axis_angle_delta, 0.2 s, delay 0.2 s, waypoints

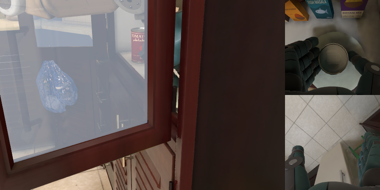R 662 -242 967, 0 0 -100, 0 100 0, 156, tips 0 -96 181, 43 93 184, 14 93 184, -14 93 184, -43 93 184. L 671 422 949, 28 57 -77, 75 -63 -19, 74, tips 0 54 180, 43 -46 183, 14 -46 183, -14 -46 183, -43 -46 183. Camera 861 -215 1172, -43 82 -38, 89 46 0

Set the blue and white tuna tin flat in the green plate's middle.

right position: 0.0 0.0 0.0; rotation: 0.54 -0.84 0.03 0.1
left position: 0.0 0.0 -0.6; rotation: -0.28 -0.21 -0.93 0.1; gripper: 6.0; thumb: 0.0 -2.0 -0.3; index: 0.0 0.8 -0.1; middle: 0.0 0.8 -0.1; ring: 0.0 0.9 -0.1; little: 0.0 0.8 -0.1
